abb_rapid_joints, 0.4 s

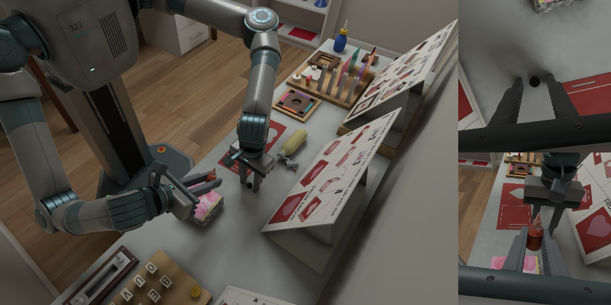R joints 31 23 -13 103 -98 88 -44, 614 -95 140, 13 86 -50, 99 -15 0, 23. L joints 84 13 -102 77 87 -75 151, 663 21 14, 0 0 -100, -100 8 0, 42. Torso joints 677. Base. Camera 912 -397 778, -39 49 -78, 80 60 -2
T_ROB_R: MoveAbsJ [31.5,22.9,-12.5,103.4,-97.9,87.9,-44.0], vmax, fine, tool0;
T_ROB_R: g_MoveTo 23.3;
T_ROB_L: MoveAbsJ [84.0,12.8,-102.2,77.1,86.7,-75.3,150.8], vmax, fine, tool0;
T_ROB_L: g_MoveTo 42.1;
Set_torso [677.3];
Set_base [0.0,0.0,0.0];

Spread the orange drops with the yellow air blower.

T_ROB_R: MoveAbsJ [31.6,22.8,-12.5,103.5,-97.9,87.9,-43.8], vmax, fine, tool0;
T_ROB_R: g_MoveTo 17.4;
T_ROB_L: MoveAbsJ [86.0,18.5,-99.1,81.1,89.9,-75.4,148.1], vmax, fine, tool0;
Set_torso [676.4];
Set_base [0.1,0.0,0.0];
